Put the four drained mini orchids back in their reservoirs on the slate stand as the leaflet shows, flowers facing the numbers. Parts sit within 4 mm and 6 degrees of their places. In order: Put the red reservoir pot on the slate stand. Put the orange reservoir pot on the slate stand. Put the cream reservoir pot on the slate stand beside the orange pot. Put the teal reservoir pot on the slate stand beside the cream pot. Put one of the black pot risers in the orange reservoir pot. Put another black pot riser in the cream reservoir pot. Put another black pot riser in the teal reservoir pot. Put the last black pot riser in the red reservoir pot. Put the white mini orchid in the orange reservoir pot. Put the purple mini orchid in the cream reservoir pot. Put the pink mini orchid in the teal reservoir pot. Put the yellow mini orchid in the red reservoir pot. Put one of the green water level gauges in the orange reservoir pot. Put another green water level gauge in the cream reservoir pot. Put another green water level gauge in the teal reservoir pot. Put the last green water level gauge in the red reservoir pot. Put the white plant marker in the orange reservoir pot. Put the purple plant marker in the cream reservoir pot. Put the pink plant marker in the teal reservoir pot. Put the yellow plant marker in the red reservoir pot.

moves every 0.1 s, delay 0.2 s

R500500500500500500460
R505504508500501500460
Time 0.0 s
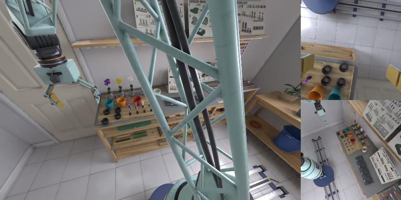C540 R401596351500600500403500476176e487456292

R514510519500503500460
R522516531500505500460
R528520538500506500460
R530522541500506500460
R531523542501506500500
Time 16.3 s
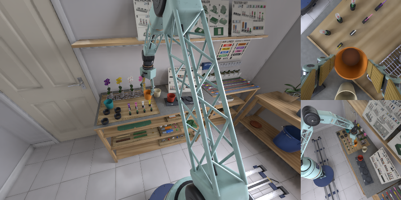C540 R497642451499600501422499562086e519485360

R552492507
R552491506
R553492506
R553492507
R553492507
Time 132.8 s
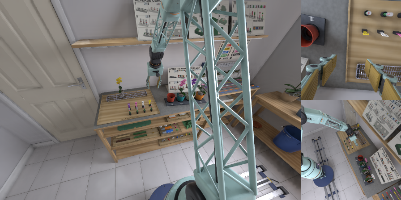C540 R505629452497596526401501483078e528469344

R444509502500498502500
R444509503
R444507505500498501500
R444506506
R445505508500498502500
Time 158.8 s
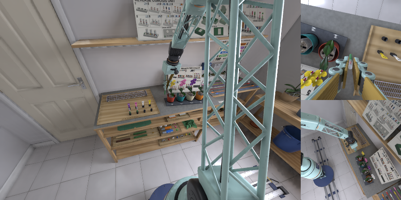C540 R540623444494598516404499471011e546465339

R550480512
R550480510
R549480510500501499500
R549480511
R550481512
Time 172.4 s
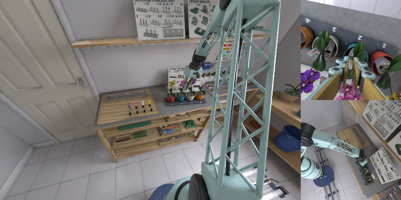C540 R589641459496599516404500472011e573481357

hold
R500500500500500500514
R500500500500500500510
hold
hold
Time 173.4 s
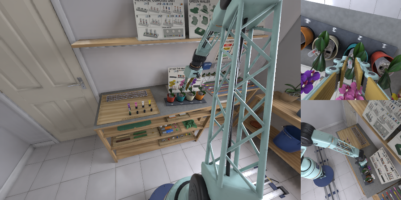C540 R589638457496598517404501472021e572480356

R459495484
R451496481
R448498480
R448501480499500501500
R447502479
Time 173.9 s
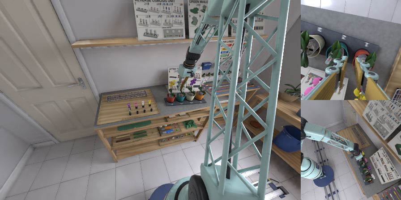C540 R568633448496598518404502472021e560470346

R447503480
R447504480
R448506481
R448506479
R448507480
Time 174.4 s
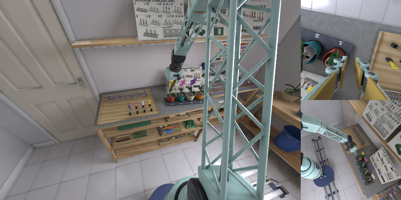C540 R542635438497598518404502472021e548467342

R448508480
R447508480
R447507480
R448507480
R448508480
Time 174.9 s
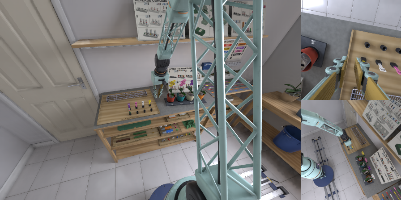C540 R514638428497598518404502472021e532465338

R448508480
R448508480
R448507480
R448507480
R448507480
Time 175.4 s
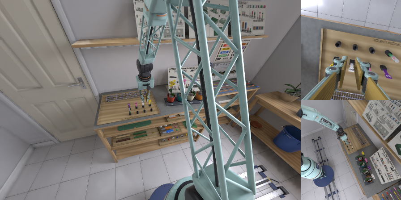C540 R486642417497598517404502472021e516466335

R448507481
R451507482
R461506485
R472504489
R485502494
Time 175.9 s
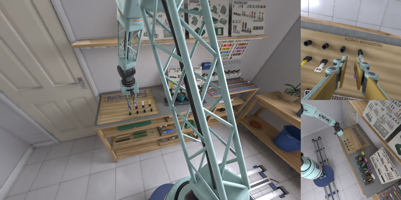C540 R459646407497598517404502472021e500468332

hold
hold
hold
R500510501
R499521501
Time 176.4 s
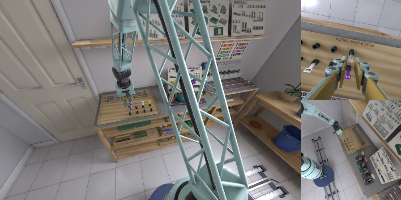C540 R453647405496598517404501472021e495469331

R499525501500500501500
R500520500
R501511500
hold
R500500499
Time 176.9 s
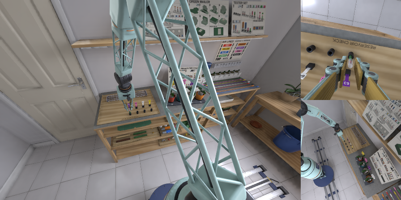C540 R453657405495598517404499472021e492475336

hold
R500500500500500500487
hold
hold
hold
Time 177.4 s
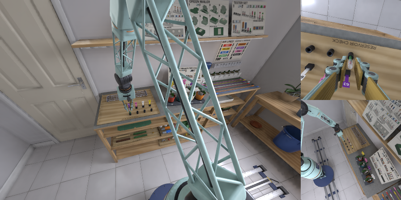C540 R453657405494598517404499472019e492474337

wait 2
R500498500500500500496
R500486500500500500504
R500473500
R500468499
R500473500
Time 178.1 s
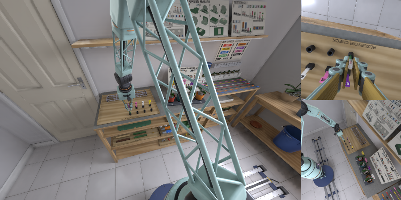C540 R453655405494598517404499472011e493473335

R500485501
R500495500
hold
hold
R512497507
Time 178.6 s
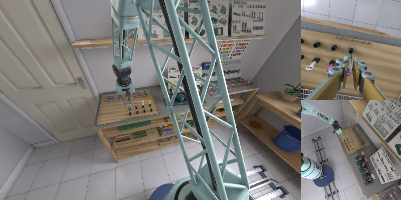C540 R453644405494598517404499472011e497468329

R526494515
R538490520
R543489523
R546489525
R547489525
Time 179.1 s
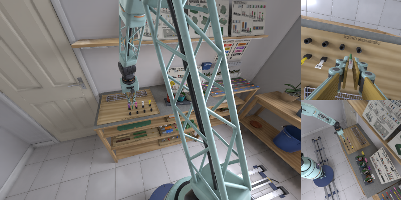C540 R465641411494598516404498472011e507466331

R547490524
R546489524
R546489525
R546489524
R546490524
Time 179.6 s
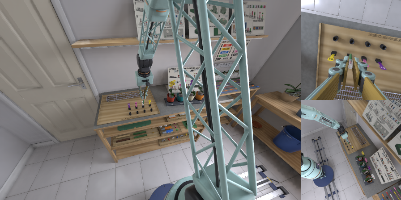C540 R490635424493598516404498471011e522464335

R546489525
R546489524
R546489525
R545490525
R545490524
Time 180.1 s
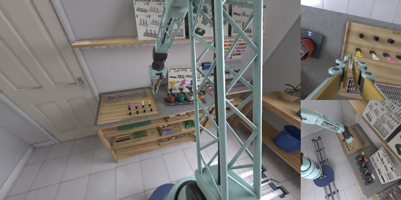C540 R512629436493598516404498472011e533465338

R546489524
R546489524
R546492523
R547496521
R548505516
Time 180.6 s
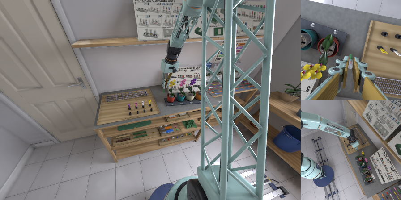C540 R537623449493598516404498472011e545467342

R544513509
R531519504
R517519501
R506513500
hold
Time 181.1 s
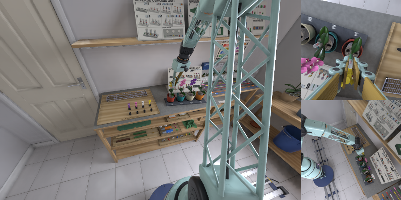C540 R561628456493598516404498472011e558473350

hold
R499500500500500499500
hold
hold
R501503500
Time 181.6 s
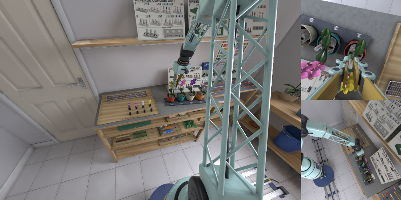C540 R562630456495598517404500472011e557473350

R502507500
R502510500
R501511500
R500514500
R500517500
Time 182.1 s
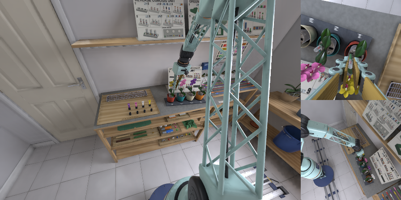C540 R562633456495598517404500472011e558474352

R500518500
R500516500
R500510500
hold
hold
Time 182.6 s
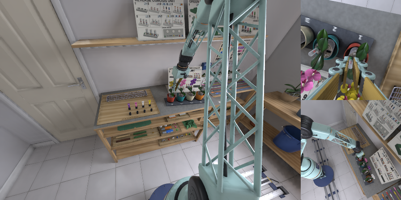C540 R562641456495598517404500472011e558478356

hold
R499500499500500500514
R500500500500500500510
R500500500
hold
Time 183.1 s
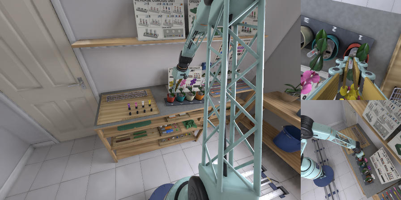C540 R562642456495598517404500472011e558478356

R500498499
R500488496
R498478493500502500500
R487478491501507500500
R474485490501513500500
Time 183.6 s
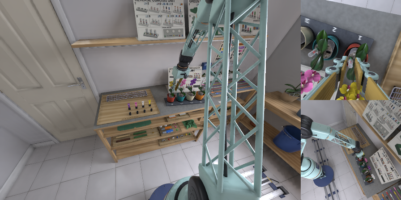C540 R562639455495598517404500472021e558476354

R462492489501518500500
R456492489501521500500
R454493489501521500500
R455493489501521500500
R456493488501521500500
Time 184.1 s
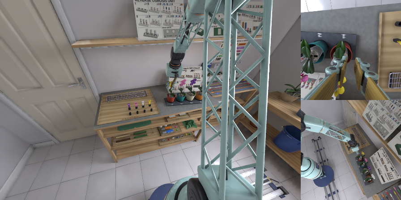C540 R545631449500598521400500502021e548469346

R456494489501521500500
R456495489500521500500
R456498489500521500500
R457501490501521500500
R457504490501522500500
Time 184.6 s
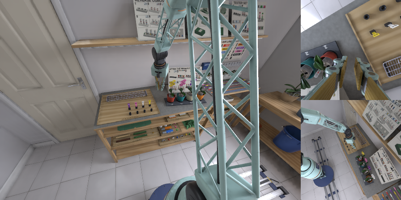C540 R521628443510597521408501540021e531466340

R456508489501524500500
R455514489501525500500
R454521488501526499500
R455526489501527499500
R458532489501527499500
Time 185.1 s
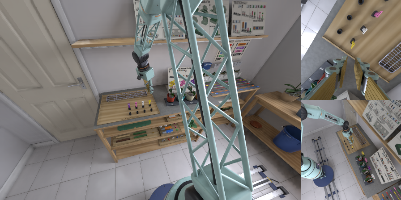C540 R495634437521596516439500579021e510472343

R463532491501524499500
R472528493501519500500
R482521495500513500500
R492511497500506501500
hold
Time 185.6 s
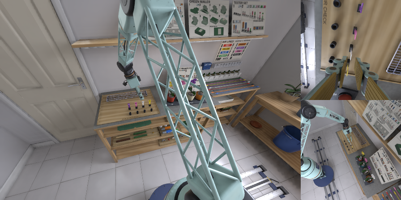C540 R478648433529595508473500596021e495484350

hold
hold
R500511500500500501490
R501521500
R501525501
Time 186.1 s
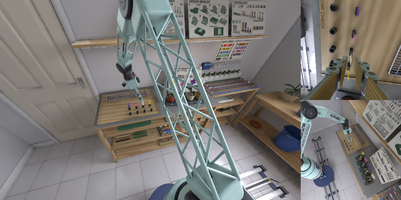C540 R477651432528596507476500597020e492487353

R501520500
R500511499
R500504500
R500500500
hold
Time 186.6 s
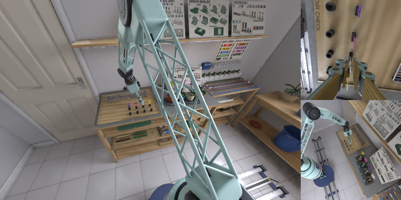C540 R477660432528596507476500597011e491491356

R500500500499500500489
hold
hold
hold
R500498500
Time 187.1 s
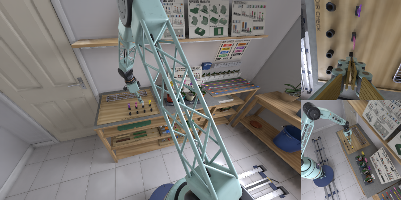C540 R477659432528596506476500597001e491492356

R500486500
R500472500
R500467499
R500473500500500500500
R500485501
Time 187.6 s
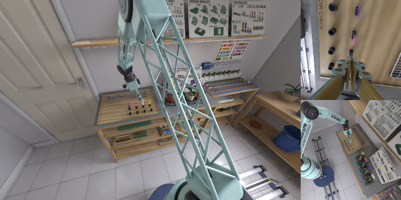C540 R477652432528596507476500597001e492488354

R500495500
hold
hold
R511490504
R523480508
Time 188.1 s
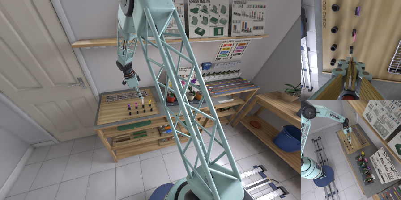C540 R477646432528596507476500597001e494484350

R533470510500501501500
R538467512500502500500
R540466512
R540466513
R542468512500501498500
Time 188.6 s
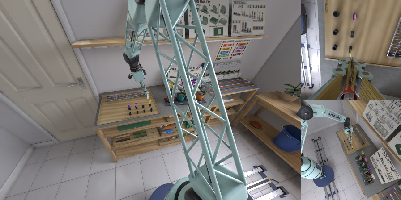C540 R492633437527596507477499597001e504478348

R544470512500502498500
R546473512
R546475511500502499500
R548479510
R550481510
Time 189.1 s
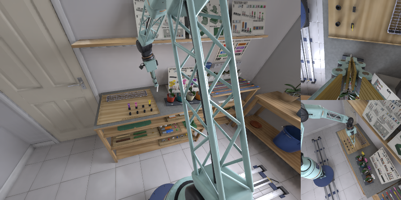C540 R518615444527596506480500598001e522470343

R551484509500501498500
R551487508500502498500
R552490508
R553492507
R554496507501501498500
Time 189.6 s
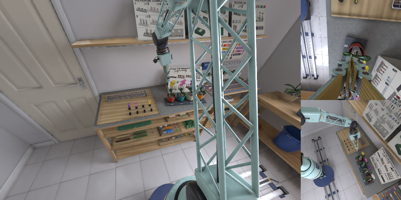C540 R542608448527596505482500598001e533468342

R553499507
R553501507500502499500
R553503507
R553507509
R553509509501501498500
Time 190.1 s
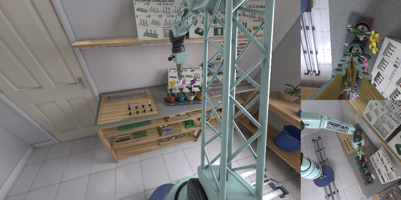C540 R574606452527596504484501599001e549469345

R552512510
R551514511501501498500
R549518513501501498500
R548520514
R547524514502501498500
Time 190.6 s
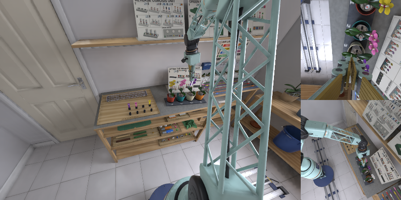C540 R599612457527596503486501599001e560474350

R546526515
R543527515502501498500
R538528514
R527526511
R515522507501500499500
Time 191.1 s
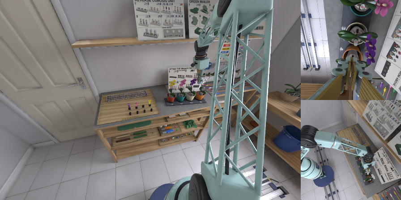C540 R626627465528596502488501599001e577488363

R505512503
R500504501
R499500500501500499500
hold
hold
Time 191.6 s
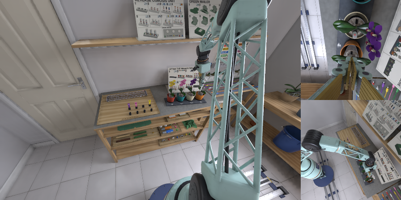C540 R630633466528596503489500599001e579491366

R499504500
R498508500
R499510501
R499510500
R500514500
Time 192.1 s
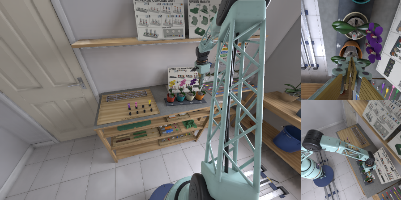C540 R630635467529596503489500599001e579492367

R500517500
R500517500
R500515500
R500509500
R500504500
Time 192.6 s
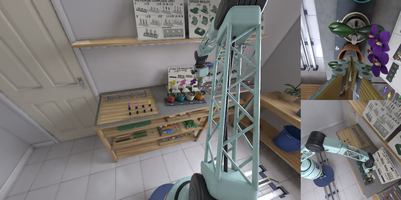C540 R630643467529596503489500599001e580496370

hold
hold
R500500500500500500514
R500500500500500500505
hold
hold
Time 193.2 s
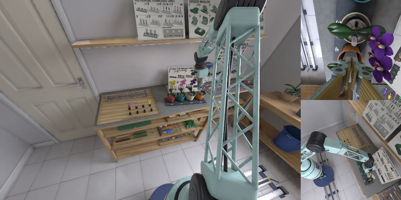C540 R629644467529596503489500599001e580496370

R499498500
R494487499
R487475495
R478469485
R471471475
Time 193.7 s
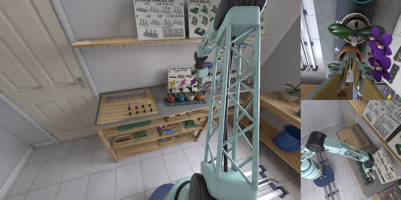C540 R628642466529596503489500599011e579495369

R465475471499499500500
R460477470
R456481472499499501500
R452485474
R450491477498499501500
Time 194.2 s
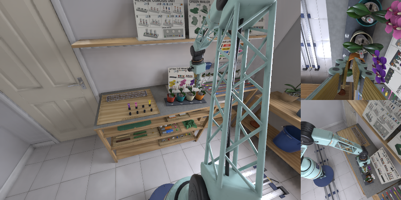C540 R610627453530595505487498599011e566476352

R447495481
R446499485
R445504488498499501500
R445508492
R445510494498499502500
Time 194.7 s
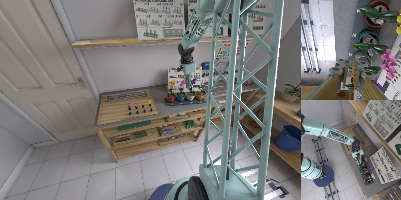C540 R582623443530595506485498599011e551469345

R445513495
R445513495
R444512495499499502500
R445512495
R445512495
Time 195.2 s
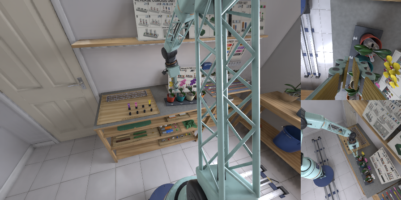C540 R556628440530595505483500599011e539470346

R445513496499499501500
R445513496
R445512496500498502500
R445512495
R445512494500499502500
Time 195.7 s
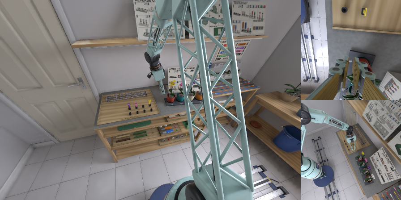C540 R526634437530595505482500598011e522474349

R445512495
R446511494500499501500
R445511493
R446511492500498502500
R446510491
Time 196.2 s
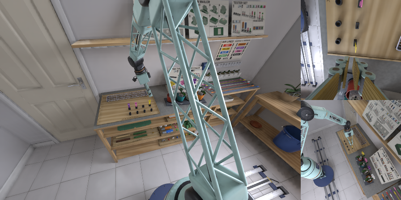C540 R494641434530595506480500598011e501481350

R446510490
R445509490500499501500
R446509489
R448509489500499502500
R451508489
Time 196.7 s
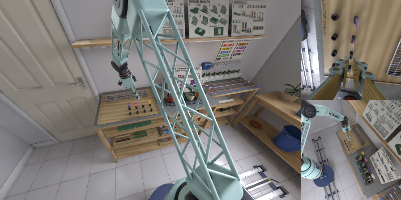C540 R467646430530595507478500598011e488486349

R460506490500499502500
R470504493
R486502496
R496501499
hold
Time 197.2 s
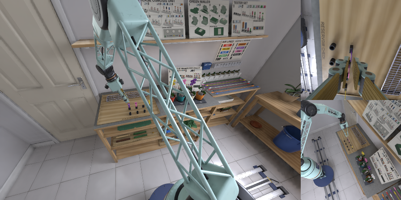C540 R444649424529595507477500597011e474492346

hold
R501510500
R501521500499499500500
R501525500
R501520499
